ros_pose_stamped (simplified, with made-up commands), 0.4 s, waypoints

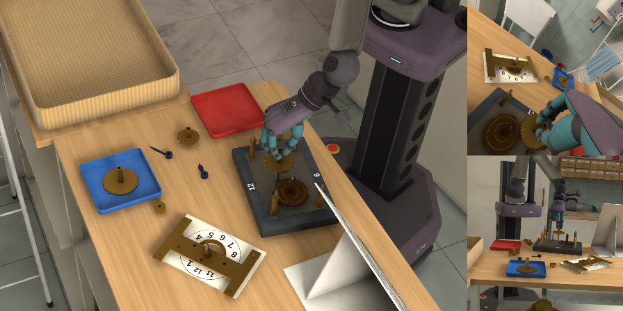R 577 98 130, 0 0 -100, 87 -49 0, 5, tips 15 35 124, 23 54 125, 6 55 125, -10 41 58, -22 41 52. Camera 1488 802 1363, -50 -46 -74, -71 70 4
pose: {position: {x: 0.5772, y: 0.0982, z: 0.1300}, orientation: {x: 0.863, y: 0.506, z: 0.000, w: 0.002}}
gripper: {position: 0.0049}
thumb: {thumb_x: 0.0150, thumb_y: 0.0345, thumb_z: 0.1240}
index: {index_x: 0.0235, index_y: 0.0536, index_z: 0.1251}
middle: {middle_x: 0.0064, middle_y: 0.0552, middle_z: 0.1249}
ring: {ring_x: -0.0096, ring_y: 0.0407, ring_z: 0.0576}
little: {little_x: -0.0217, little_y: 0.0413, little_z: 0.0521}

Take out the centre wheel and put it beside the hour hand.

pose: {position: {x: 0.6237, y: 0.0723, z: 0.1404}, orientation: {x: 0.862, y: 0.506, z: -0.001, w: 0.002}}
gripper: {position: 0.0000}
thumb: {thumb_x: 0.0154, thumb_y: 0.0493, thumb_z: 0.1191}
index: {index_x: 0.0223, index_y: 0.0466, index_z: 0.1220}
middle: {middle_x: 0.0061, middle_y: 0.0482, middle_z: 0.1209}
ring: {ring_x: -0.0106, ring_y: 0.0419, ring_z: 0.0563}
little: {little_x: -0.0217, little_y: 0.0416, little_z: 0.0506}
